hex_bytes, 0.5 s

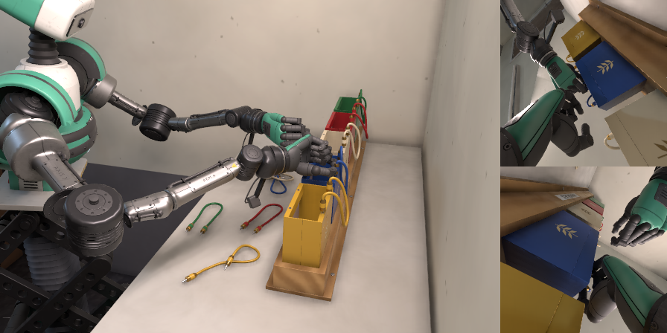R 198 452 961, 97 17 -18, 19 -2 98, 0, tips 18 35 106, 18 56 109, 6 45 62, -10 43 56, -22 42 51. L 157 432 1100, 100 3 -5, 5 4 100, 10, tips 18 -29 106, 18 -65 107, 7 -43 74, -10 -40 66, -21 -39 59. Base. Camera 641, 0 42 91, 100 1 0

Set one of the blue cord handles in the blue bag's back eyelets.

6B376E5CA7A28A1797F277EA75E8367E58A98378007F98148017F980D800800800800800800800800800E42800800800800800800800800800800800800800800800800800800
